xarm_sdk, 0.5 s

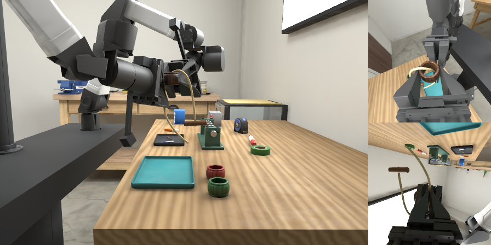R 353 35 175, 48 86 -18, -87 49 1, 3. L 365 30 241, -23 -85 -48, -95 30 -6, 45. Camera 440 -658 242, -6 99 -16, 100 6 1
right.set_servo_cartesian([353.3, 35.1, 174.9, 178.1, 79.6, -121.2])
right.set_gripper_position(37)
left.set_servo_cartesian([365.4, 29.5, 241.2, -173.4, -61.1, -113.1])
left.set_gripper_position(512)

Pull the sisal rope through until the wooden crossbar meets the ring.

right.set_servo_cartesian([364.5, -22.6, 172.1, 184.2, 72.9, -111.6])
right.set_gripper_position(0)
left.set_servo_cartesian([363.0, 35.6, 226.3, -145.7, -47.4, -148.1])
left.set_gripper_position(464)
